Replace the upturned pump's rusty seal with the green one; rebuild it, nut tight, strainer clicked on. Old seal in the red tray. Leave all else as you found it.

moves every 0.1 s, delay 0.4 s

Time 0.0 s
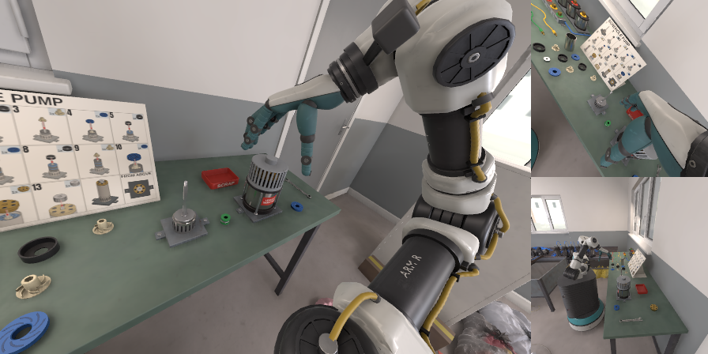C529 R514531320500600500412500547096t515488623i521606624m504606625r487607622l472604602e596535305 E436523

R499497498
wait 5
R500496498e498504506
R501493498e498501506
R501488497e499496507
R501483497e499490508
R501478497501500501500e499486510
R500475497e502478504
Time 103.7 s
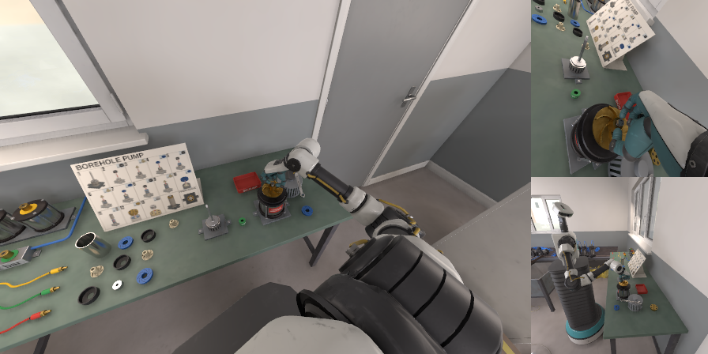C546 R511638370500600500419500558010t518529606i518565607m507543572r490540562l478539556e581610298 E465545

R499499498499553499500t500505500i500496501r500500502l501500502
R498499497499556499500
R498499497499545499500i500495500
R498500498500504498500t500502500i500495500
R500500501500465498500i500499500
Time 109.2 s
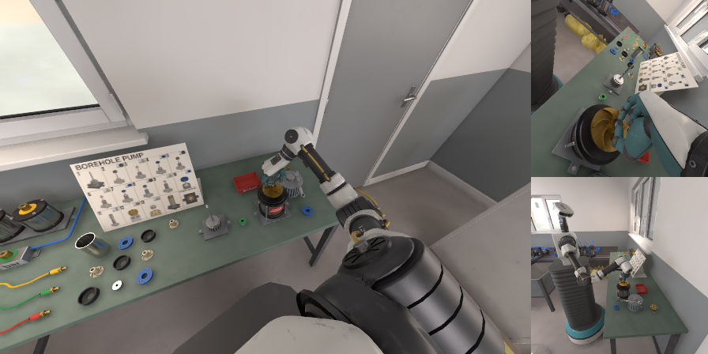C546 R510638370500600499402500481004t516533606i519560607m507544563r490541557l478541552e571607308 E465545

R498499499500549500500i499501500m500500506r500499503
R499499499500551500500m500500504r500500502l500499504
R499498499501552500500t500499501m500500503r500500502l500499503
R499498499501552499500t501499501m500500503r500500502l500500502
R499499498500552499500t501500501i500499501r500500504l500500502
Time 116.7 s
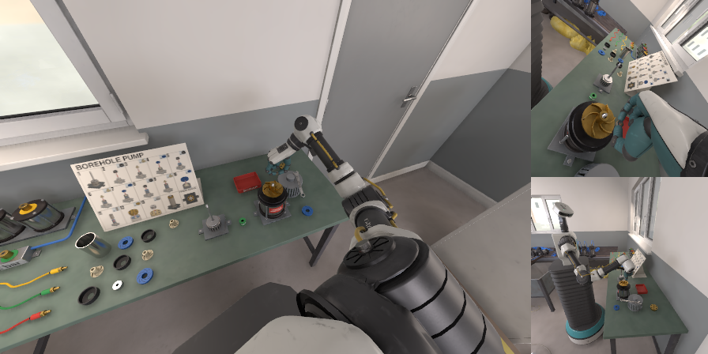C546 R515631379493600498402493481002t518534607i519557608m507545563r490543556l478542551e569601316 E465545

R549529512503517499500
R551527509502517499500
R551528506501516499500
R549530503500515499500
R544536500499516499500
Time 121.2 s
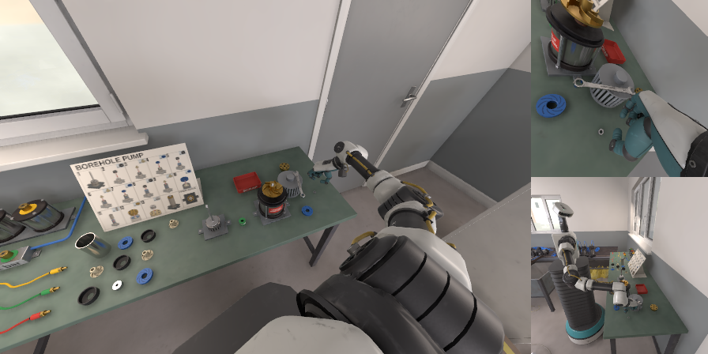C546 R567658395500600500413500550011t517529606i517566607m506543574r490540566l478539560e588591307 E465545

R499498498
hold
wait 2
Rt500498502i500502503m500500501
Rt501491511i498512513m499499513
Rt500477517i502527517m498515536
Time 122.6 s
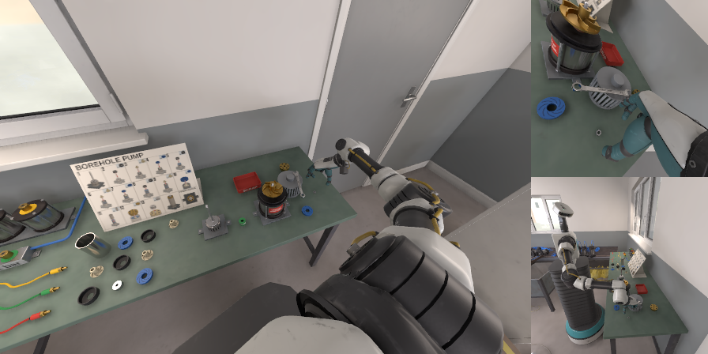C546 R566656395500600500413500550083t517496625i520603625m505584625r490540566l478539560e589590307 E465545

R486492496498499500500i500489500
R474487493498498500500t500511500i500491499m500489500
R464482490498498499500t500510499i500492499m500489499
R457478486497498499500t500511500i500488500m500488500
R454476484497498500500t500512500i500488500m500488500
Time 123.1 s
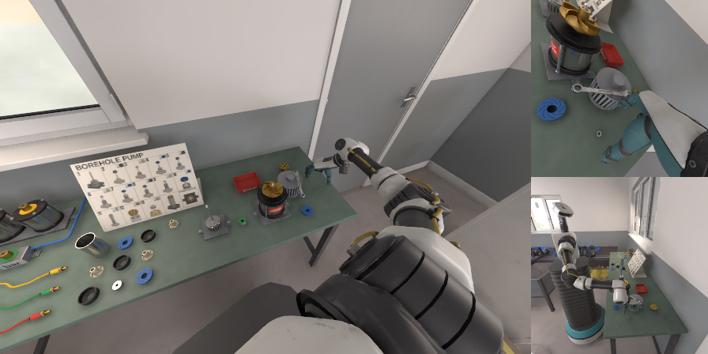C546 R565655394500600499413500549085t515497625i523595626m506598626r490540566l478539560e589590307 E465545

R453476482498498500500t500512500i500488500m500488500
R453476481t500510500i500495500m500495500
R454475480499499500500t500502500i500495500m500495500
R456475478499499501500t500502500m500497500
R457475476500499501500l501500499
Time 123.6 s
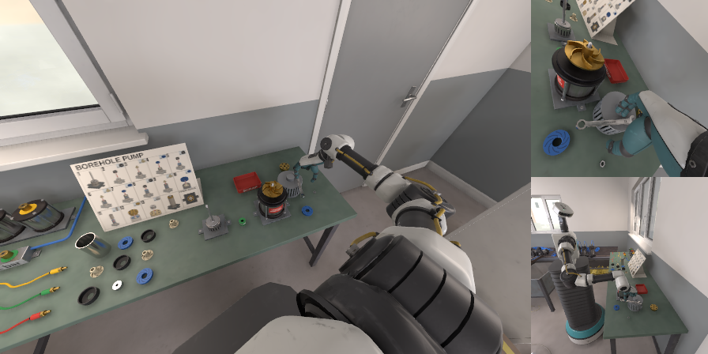C546 R546646389501600495411503546051t515514625i523579625m506580625r490540566l478539560e590589306 E465545

R458476475501500501500t500501500l501500500
R462478476502501501500t500502500i500498500m500498500
R467481478503502502500t500501500i501500500m501500500
R475485482503502501500
R483490487502503500500i500501500
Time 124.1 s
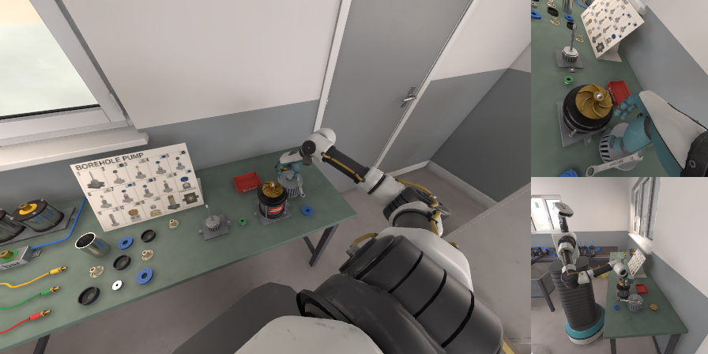C546 R521633378501600495411503545037t515520624i523572625m506573625r490540566l479539559e589593306 E465545

R490494493502503499500
R495497496
hold
R499499499
hold
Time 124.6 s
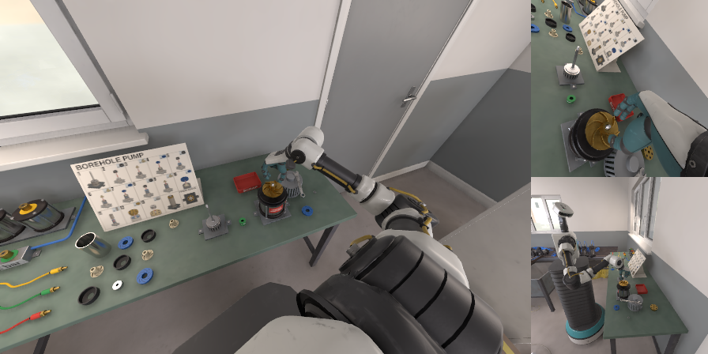C546 R510627370500600499413500549036t515521624i524572625m507573625r490540566l479539560e586598304 E465545

hold
hold
hold
R498499500
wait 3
R499508500
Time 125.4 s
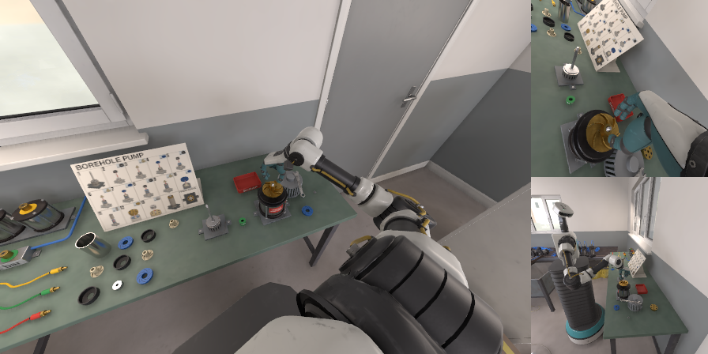C546 R510627370500600500413500549036t515521624i524572625m507573625r490540566l479539560e585599304 E465545

R499517500
R499521499
R499518499
R499513499
R499508499
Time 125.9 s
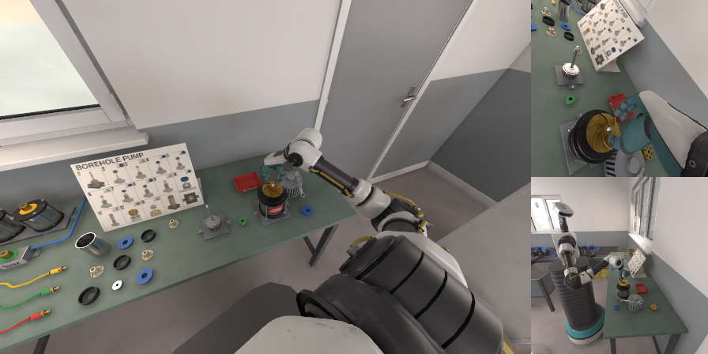C546 R510629370500600500413500549036t515521624i524572625m507573625r490540566l479539560e584600304 E465545

hold
hold
hold
Rt500512500i500488500m499488500
hold
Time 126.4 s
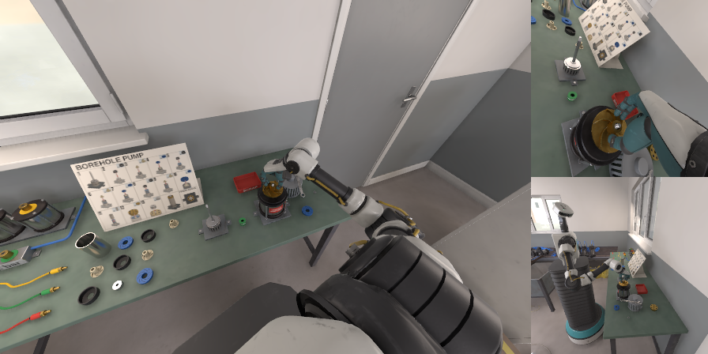C546 R510637370500600500413500549036t515521624i524572625m507573625r490540566l479539560e582607300 E465545

Rt500512500i500489500m500488500
Rt501504498i499501499m500501499l500500499
R498499500t501511496i499499498m500499497r500500497l500500498
Rt502519493i499495497m499495496l500500497
R498498500i499493498m500493497r500500497
Rt501519494i499492498m500492498r500500497l501500497
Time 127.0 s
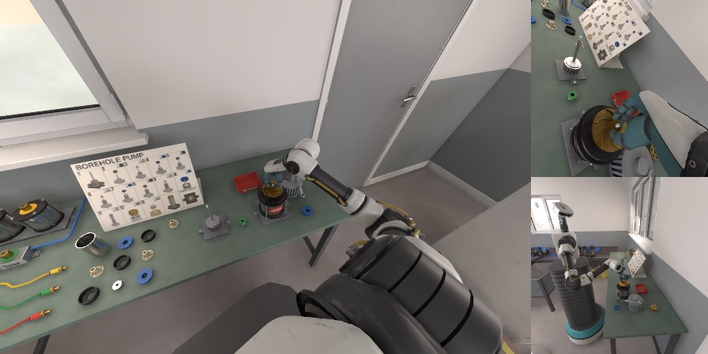C546 R510637370500600500413500549017t515529625i524561626m506562626r490540566l479539560e581607300 E465545

Rr500500497
Rt501519494i499492498m499492497r500500497l501501498
Rt501520493r500500497l500500498
Rl500500498
hold
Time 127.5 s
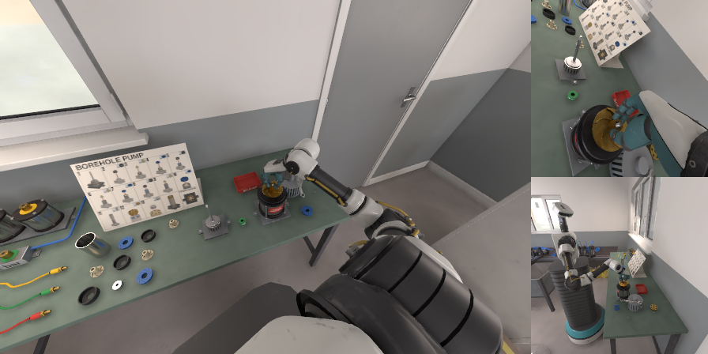C546 R510637370500600500413500549016t515531624i523561624m506562624r490540562l479539556e581607300 E465545

R498497500r499501498l500501498
R498489500
R498480500
R498472501r500502499l500501499
R496470500
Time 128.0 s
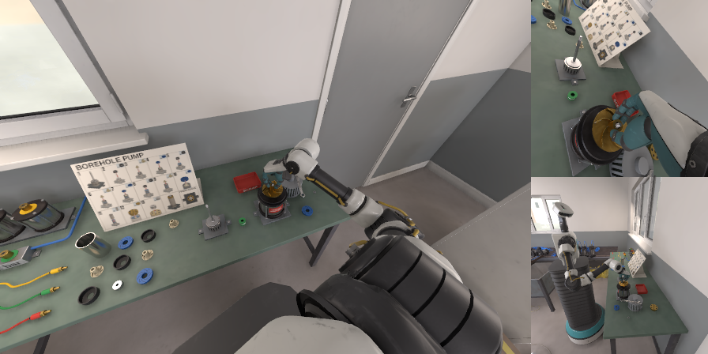C546 R510637370500600500413500549015t515531624i523561625m505562624r491540558l479540553e581607300 E465545

R488473501499499503500
R477480502498498505500
R463495504500499507500
R454509505502500508500
R451521505503501507500
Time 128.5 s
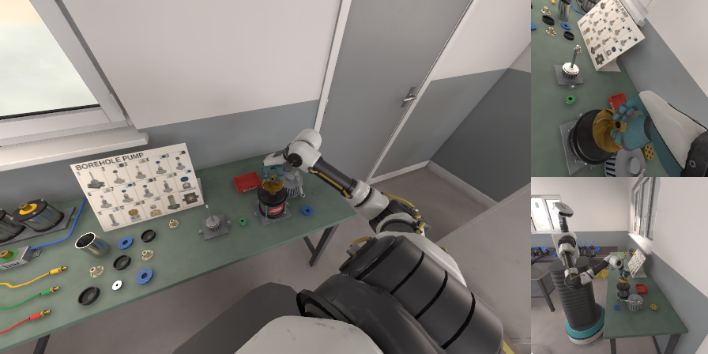C546 R508626370499600499413499549015t515532624i524561625m505562625r490542556l478541551e582602305 E465545

R452526506503501505500
R455532505
R459535505500500499500
R462538503500500497500
R463539501500500496500
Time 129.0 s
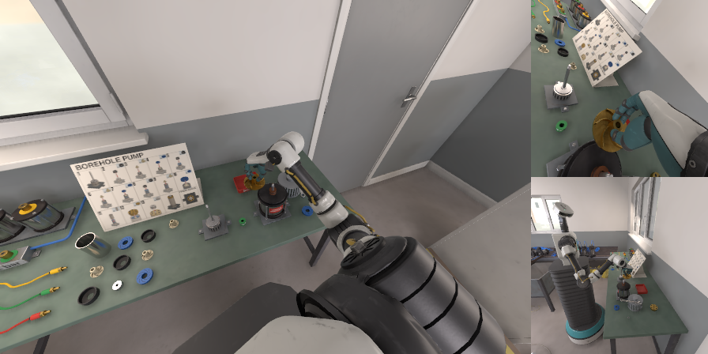C546 R489631373488599501413489549015t515532624i524561625m505562625r490543556l478541551e560618304 E465545

R468543500500501494500
R475545500500501493500
R484542499501501493500
R492537499501501494500
R498528499
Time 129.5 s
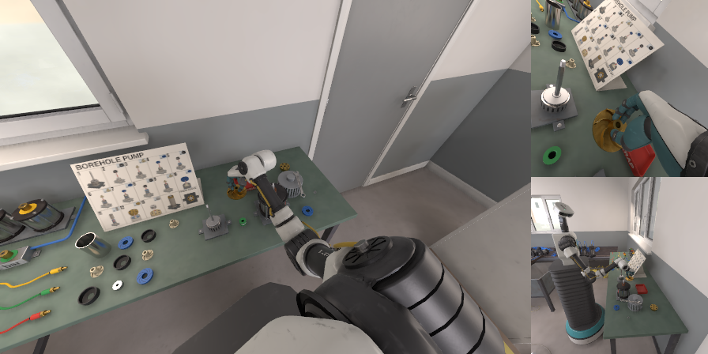C546 R469651376491600500413492549015t515532624i524561625m505562625r490543556l478541551e529627297 E465545

R500519499
R501511499
R501505499
R500500499
R500500499t501514496i499494498m500493497
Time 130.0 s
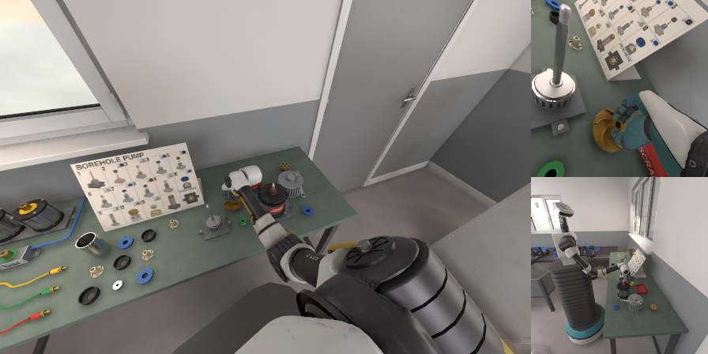C546 R464671376500600500413500550015t515532624i524561625m505563625r490543556l478541551e517627294 E465545

Rt500505499i500498499m500498499
Rt500499500i500501500m500501500
Rt500497499i500504500m500504500
Rt500496499i500505500m500505500
Rt500490500i500511500m500510500r500500503l500500503
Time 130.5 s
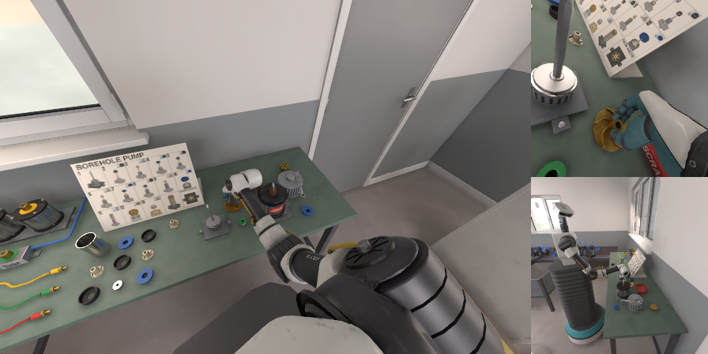C546 R464674377500600500413500550015t514531624i524561625m505562624r490543556l478541551e517627294 E465545

Rt501492501m501507501r500499504l500499503
Rr500498507l501498506
hold
Rr500500503l500500503
Rr500500502l500500502
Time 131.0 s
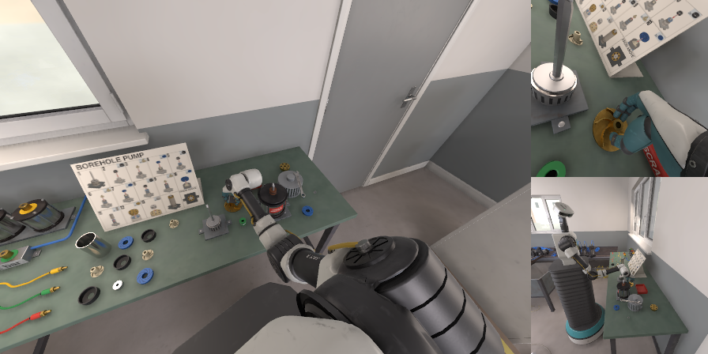C546 R464674377500600500413500550032t514523624i524570625m505571625r490542558l478541552e517627294 E465545

Rr500500502l500500502
hold
Rr500500501
hold
hold
hold
R500498498
R501498498
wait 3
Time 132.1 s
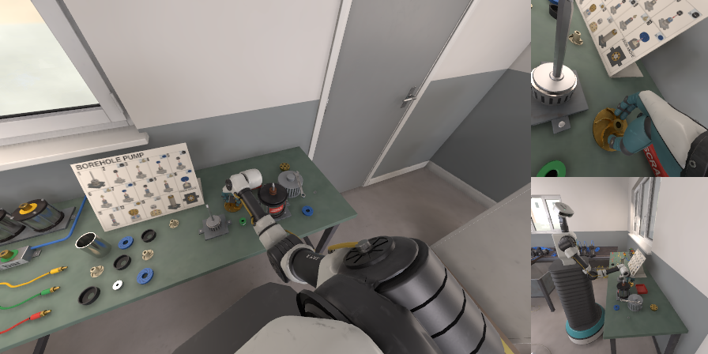C546 R464674377500600500413500550038t515520624i524574625m506573625r490541566l478539559e517627294 E465545

R500488499
R501476499500500501500t500497500i500503501m500503500
R505462501501501506500
R512455503501502510500i500502500
R523453507502502510500
R532455510503502507500
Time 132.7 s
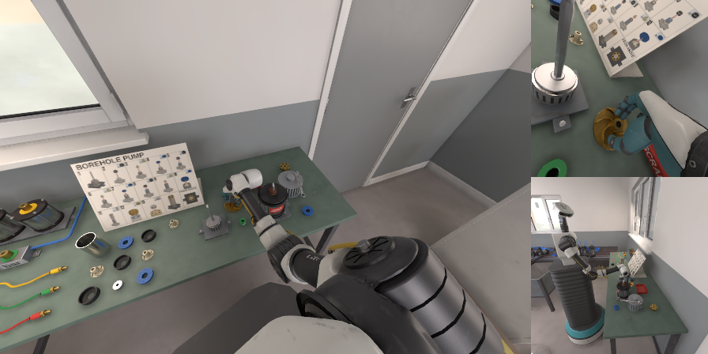C546 R464673376500600500413500550038t515520624i524574625m506573625r490541566l478539559e517627293 E465545

R539459512504502504500
R542462511505502501500
R543463507506501499500
R544463501506499498500
R545465492504497495500
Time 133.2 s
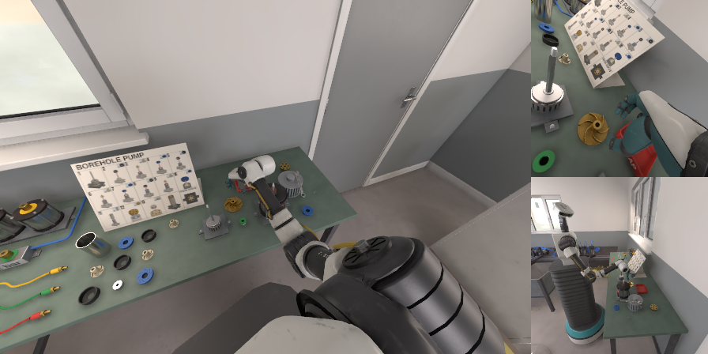C546 R472652380488599504415488552044t515517624i524576625m506576626r490541566l478539559e531627297 E465545

R544470483501497493500
R539479476496497492500
R532488474493498492500
R522498479492499494500
R512505486492500497500
